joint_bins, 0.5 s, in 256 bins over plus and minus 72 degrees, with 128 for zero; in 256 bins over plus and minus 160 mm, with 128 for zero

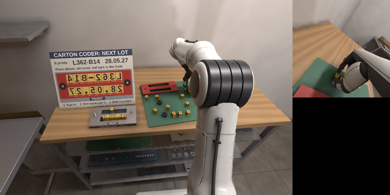R joints 5 26 84 -61 82 73, 675 -172 39, 0 4 -100, 3 -100 -4, 17, tips 29 33 177, 30 80 178, 9 62 105, -14 57 94, -31 56 87. Torso joints 381. Base. Camera 25 151 593, 73 -5 -68, -7 -100 0

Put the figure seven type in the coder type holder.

128 128 128 128 128 128 0 127 136 127 127 117 124 128 128 128 128 128 128 128 128 128 128 128 128 128
